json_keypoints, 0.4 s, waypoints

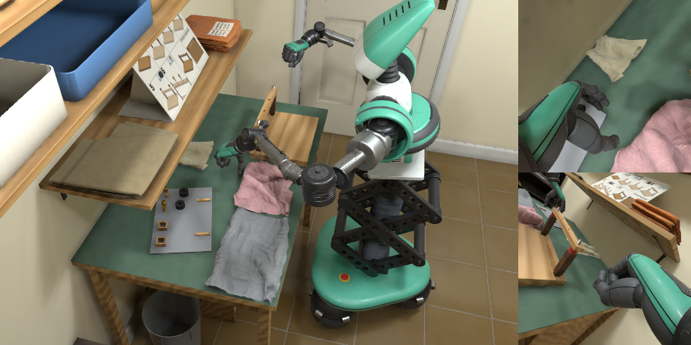R 477 -417 163, 31 41 -86, 53 68 51, 0, tips 35 65 102, 20 42 64, 5 40 64, -10 38 59, -22 37 55. L 551 210 106, 0 0 -100, -96 29 0, 52, tips 14 -13 125, 24 -80 126, 7 -80 126, -10 -40 66, -22 -39 60. Base. Camera 133 1469 1286, 18 -72 -67, -97 -25 0
{"right": {"points": [440.3, -466.3, 266.4, 472.0, -424.1, 158.2, 482.5, -410.5, 168.4], "thumb": [35.0, 65.3, 102.0], "index": [20.3, 42.2, 63.8], "middle": [5.3, 40.3, 64.0], "ring": [-9.7, 37.9, 59.2], "little": [-21.6, 37.3, 54.9]}, "left": {"points": [551.1, 210.3, 225.8, 516.5, 220.3, 105.7, 585.9, 199.6, 105.8], "thumb": [14.5, -12.9, 124.8], "index": [23.6, -80.2, 125.6], "middle": [6.5, -80.4, 125.5], "ring": [-9.6, -40.1, 65.8], "little": [-21.6, -39.4, 59.5]}, "base": [0.0, 0.0, 0.000]}

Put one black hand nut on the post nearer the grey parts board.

{"right": {"points": [440.3, -466.4, 266.4, 472.0, -424.2, 158.1, 482.5, -410.6, 168.4], "thumb": [34.8, 65.5, 102.8], "index": [20.3, 42.2, 63.7], "middle": [5.3, 40.3, 63.8], "ring": [-9.5, 37.3, 59.3], "little": [-21.2, 37.1, 55.1]}, "left": {"points": [685.1, 291.0, 175.2, 651.5, 305.0, 55.2, 719.2, 277.1, 55.3], "thumb": [14.6, -12.5, 124.9], "index": [23.6, -80.2, 125.7], "middle": [6.5, -80.6, 125.6], "ring": [-9.6, -40.1, 65.9], "little": [-21.5, -39.3, 59.5]}, "base": [-0.1, 0.0, 0.000]}
